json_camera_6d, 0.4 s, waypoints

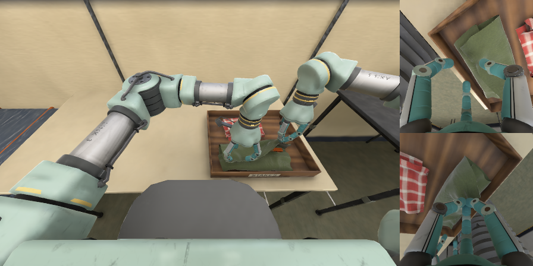R 322 18 511, 0 78 63, 0 63 -78, 0, tips 0 -9 148, 5 3 149, -8 5 148. L 140 76 490, 0 71 71, 0 -71 71, 56, tips 0 36 146, 31 -18 147, -31 -18 147. Base. Head 0 50. Camera 532, 0 -64 -77
{"right": {"position": [0.322, 0.018, 0.511], "rotation": [1.000, -0.001, 0.001, 0.002, 0.627, -0.779], "gripper": 0.000, "thumb": [0.000, -0.009, 0.148], "index": [0.005, 0.003, 0.149], "middle": [-0.008, 0.005, 0.148]}, "left": {"position": [0.140, 0.076, 0.490], "rotation": [-1.000, 0.004, 0.002, -0.001, -0.709, 0.706], "gripper": 0.056, "thumb": [0.000, 0.036, 0.146], "index": [0.031, -0.018, 0.147], "middle": [-0.031, -0.018, 0.147]}, "base": [0.000, 0.000, 0.000], "head": [-0.001, 0.871]}

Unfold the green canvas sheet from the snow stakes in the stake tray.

{"right": {"position": [0.322, 0.010, 0.512], "rotation": [1.000, -0.002, 0.001, 0.002, 0.618, -0.787], "gripper": 0.007, "thumb": [0.000, 0.005, 0.140], "index": [-0.014, -0.009, 0.136], "middle": [0.010, -0.006, 0.137]}, "left": {"position": [0.135, 0.075, 0.472], "rotation": [-1.000, 0.004, 0.002, -0.001, -0.697, 0.717], "gripper": 0.057, "thumb": [0.000, 0.037, 0.147], "index": [0.031, -0.018, 0.147], "middle": [-0.031, -0.017, 0.147]}, "base": [0.000, 0.000, 0.000], "head": [-0.010, 0.868]}
